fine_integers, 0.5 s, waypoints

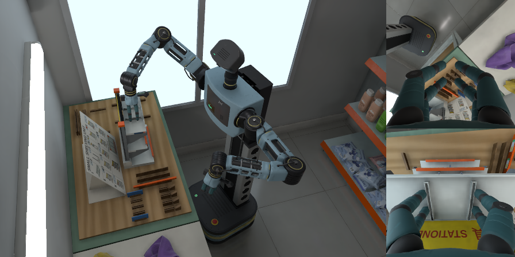R 464 -277 294, 2 0 -100, 31 95 0, 84, tips 18 -50 132, 19 50 132, -19 50 132, -19 -50 131. L 357 312 249, 7 -11 -99, 87 49 0, 15, tips 19 15 131, 19 -16 131, -19 -15 131, -19 16 131. Base. Camera 912 1027 1611, -37 -58 -73, -85 52 2
46447,-27701,29424,4868,30816,22,8409,1823,-5041,13162,1857,4988,13157,-1857,4998,13175,-1857,-5036,13139,35699,31204,24896,15245,26164,-940,1460,1876,1515,13124,1857,-1565,13138,-1857,-1531,13103,-1857,1563,13101,0,0,0

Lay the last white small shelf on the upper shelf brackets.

46536,-27793,28552,4867,30806,27,6914,1821,-4594,13133,1857,4356,13220,-1857,4384,13214,-1857,-4393,13202,35691,31192,24900,15142,26245,-951,1470,1877,1525,13046,1857,-1525,13060,-1857,-1585,13112,-1857,1563,13109,0,16,2
